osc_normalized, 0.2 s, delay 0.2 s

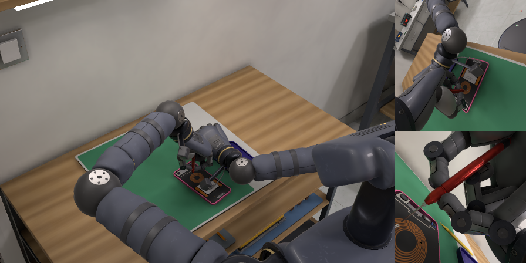R 681 37 835, 77 -5 -64, 62 31 72, 0, tips 35 65 102, 21 42 64, 5 40 64, -10 38 59, -22 38 55. L 557 109 848, 12 19 -97, 13 97 21, 0, tips 17 -36 106, 19 -57 108, 6 -46 63, -10 -43 56, -22 -42 51. Base. Camera -283 470 1796, 69 -31 -66, -39 -92 2

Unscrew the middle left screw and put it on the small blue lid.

[0.000, 0.000, 0.000, 0.000, 0.000, 0.000, 1.00, 0.000, 0.000, 0.000, 0.000, 0.000, 0.000, 0.000, 0.000, 0.000, 0.000, 0.000, 0.000, 0.000, 0.000, 0.000, 0.001, -0.002, -0.002, -0.004, 0.001, -0.046, 1.00, 0.000, 0.000, 0.000, 0.000, 0.000, 0.000, 0.000, 0.000, 0.000, 0.000, 0.000, 0.000, 0.000, 0.000, 0.000, 0.000, 0.000, 0.000]
